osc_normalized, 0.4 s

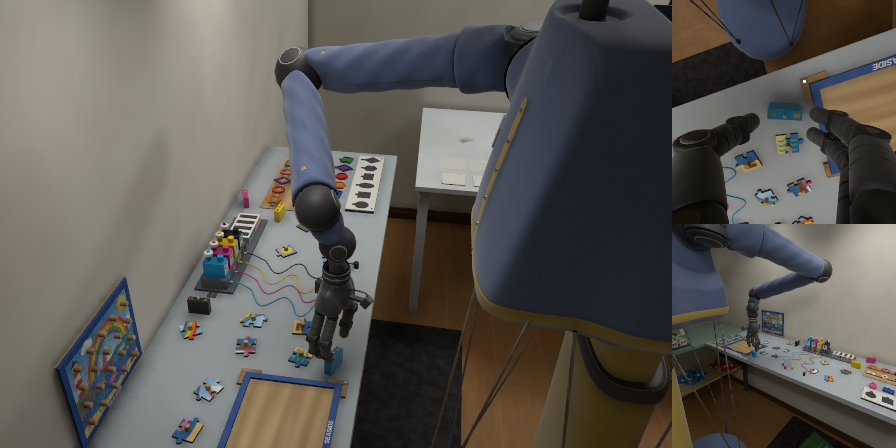R 433 -11 880, 1 2 -100, 36 93 2, 64, tips 0 -44 177, 15 43 179, -15 43 178. Base. Camera 265 1012 1842, 14 -84 -53, -99 -17 1

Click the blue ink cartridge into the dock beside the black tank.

[0.005, -0.001, -0.047, 0.000, 0.000, 0.000, 0.15, 0.000, 0.000, 0.000, 0.000, 0.000, 0.000, 0.000, 0.000, 0.000, 0.000, 0.000, 0.000]
